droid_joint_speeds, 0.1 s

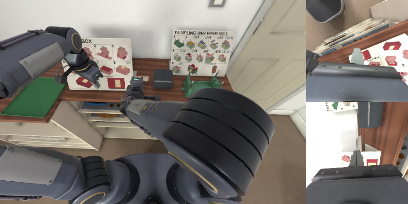R joints -82 43 -35 114 -96 42 44, 476 64 972, 94 -4 -34, -34 2 -94, 0. L joints -57 7 -54 98 -16 71 -25, 418 255 1003, 14 0 -99, 51 86 7, 0. Torso joints 405. Base. Head 0 55. Camera 43 1 1408, 57 0 -82, 0 -100 0

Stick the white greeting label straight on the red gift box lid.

[0.00, 0.00, 0.00, 0.00, 0.00, 0.00, 0.00, 1.00, 0.00, 0.00, 0.00, 0.00, 0.00, 0.00, 0.00, 1.00, 0.000, 0.013, 0.238, 0.05, 0.00, 0.00]
